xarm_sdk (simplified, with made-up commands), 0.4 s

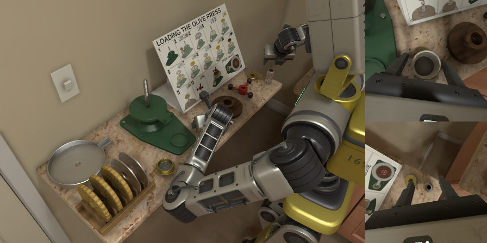R 311 -422 102, 28 -47 -84, -86 -51 0, 58. L 399 -28 25, 45 -43 -78, -69 -73 0, 84. Base. Camera 35 668 827, 39 -58 -71, -83 -55 -1
right.set_servo_cartesian([311.2, -422.2, 102.5, -179.9, -32.9, -59.2])
right.set_gripper_position(450)
left.set_servo_cartesian([399.2, -27.7, 25.3, 179.7, -38.4, -43.2])
left.set_gripper_position(649)
base.move(0.0, 0.0, 0.0)

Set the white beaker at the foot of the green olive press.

right.set_servo_cartesian([311.3, -422.2, 102.5, -179.9, -32.9, -59.2])
left.set_servo_cartesian([399.2, -27.4, 25.3, 179.7, -38.4, -43.2])
left.set_gripper_position(388)
